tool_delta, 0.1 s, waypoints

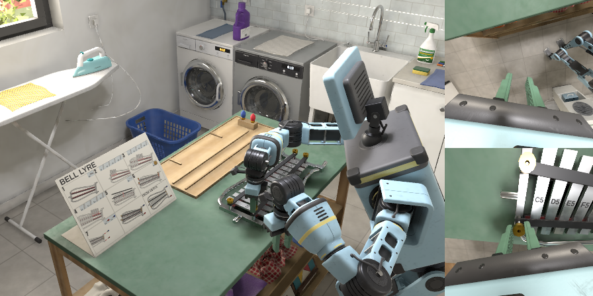R 119 1065 1351, 0 100 1, 28 -1 96, 23. L 177 947 1017, -1 100 1, 89 0 46, 29. Base. Camera 1145, 0 51 86, 100 0 0

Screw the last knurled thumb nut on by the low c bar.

R500500511500500501494 L500500500500500501500 B500500500
